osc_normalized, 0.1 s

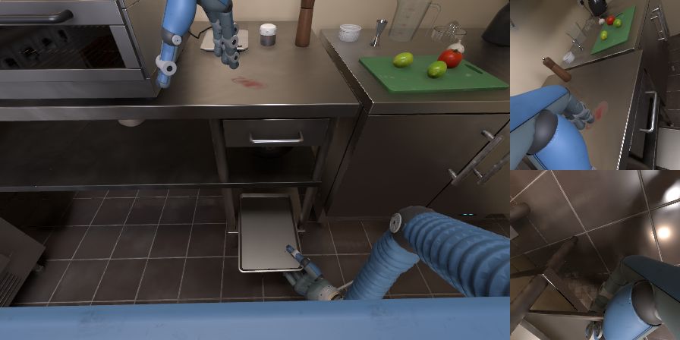R 516 -161 252, 81 56 20, 14 15 -98, 0, tips 26 63 197, 36 87 200, 7 89 196, -21 88 192. L 619 109 997, 6 16 -99, -71 70 7, 154, tips 27 18 196, 37 -167 198, 7 -168 200, -22 -169 194. Camera 98 -2 1209, 69 -1 -73, -2 -100 0

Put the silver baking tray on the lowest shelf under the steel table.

[0.061, 0.002, -0.032, -0.002, 0.008, 0.002, 1.00, 0.000, 0.000, 0.000, 0.000, 0.000, 0.000, 0.000, 0.000, 0.000, 0.000, 0.000, 0.000, 0.000, 0.002, 0.000, 0.000, 0.000, 0.000, -1.00, 0.000, 0.000, 0.000, 0.000, 0.000, 0.000, 0.000, 0.000, 0.000, 0.000, 0.000, 0.000]
